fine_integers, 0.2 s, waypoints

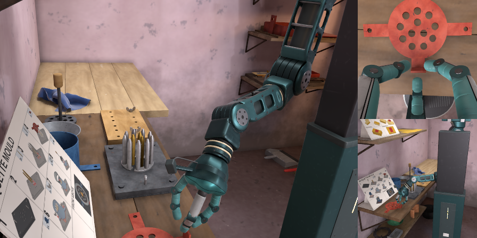R -72 434 66, 4 32 -94, 80 -57 -16, 28, tips 0 -22 153, 19 11 153, -19 11 152. Base. Camera -545 740 539, 80 -45 -39, -46 -89 8
-7214,43406,6567,-25507,-12759,-2655,2784,0,-2226,15262,1908,1102,15263,-1937,1118,15247,0,0,0

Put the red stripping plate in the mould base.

-7063,43093,4446,-25557,-12663,-2606,1737,0,-1742,15260,1416,806,15258,-1551,926,15245,-15,0,-3
